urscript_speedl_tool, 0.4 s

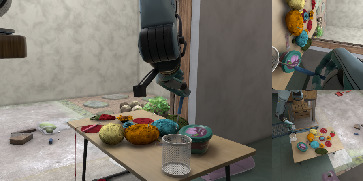R 137 129 701, 71 62 35, -44 -1 90, 0, tips 18 36 107, 19 54 108, 7 44 65, -10 42 58, -22 41 53. Camera 349, 0 17 99, 100 0 0

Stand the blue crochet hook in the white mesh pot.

speedl(in_tool([0.002, -0.005, 0.001, 0.00, 0.00, 0.00]), a=5)
rq_move(255)
set_thumb([0.000, 0.000, 0.000])
set_index([0.000, 0.000, 0.000])
set_middle([0.000, 0.000, 0.000])
set_ring([0.000, 0.000, 0.000])
set_little([0.000, 0.000, 0.000])
